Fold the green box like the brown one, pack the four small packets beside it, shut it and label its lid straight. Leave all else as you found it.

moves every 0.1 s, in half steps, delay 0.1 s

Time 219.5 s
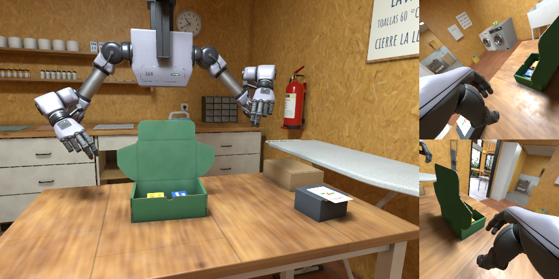C510 R402546463541590515559486420052t515513624i523580625m505581625r489540566l473538559e340522550 L540523487485599493520510598039t515480624i523426625m505426625r489460566l473462559e557514587

R560468496500512490500t500503500i500495500m500496500 L404540475495498534500
R557468497500512490500i500499500m500499500 L406540476495498534500
R557468497498514489500t501506499i500498499m500497499r500500499l500500499 L404542475495498534500
R554470497498512489500t500502500i500499500m500499500r500500501l500500501 L410540477495498534500
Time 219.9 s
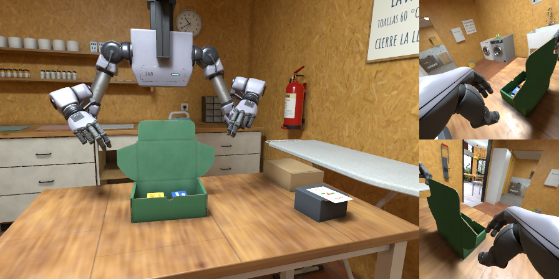C510 R415539462549587510550482415044t515517624i523576625m505575625r489540566l473538559e355530550 L518531481461592489515518597039t515480624i523426625m505426625r489460566l473462559e533529581

R533482499499508494500t500502500i500498500m500499500r500500501l500499500 L445524487498498520500
R513492499t500505500i500496500m500497500r500500499l500500499 L481508496
Rt499500500i500500501m500500501r500500499l500499500
Rt500498500i500501500m500501500r500499500l500500501
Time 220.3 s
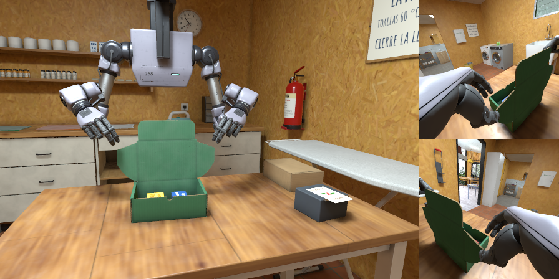C510 R421535462552585507545479413036t515522624i523573625m505573625r489540566l473538559e367534551 L508535479450586488511521597039t515480624i523426625m505426625r489460566l473462559e518535579

Rt500497500i500501500r500500501l500500501
hold
hold
R499502502 L502498501
hold
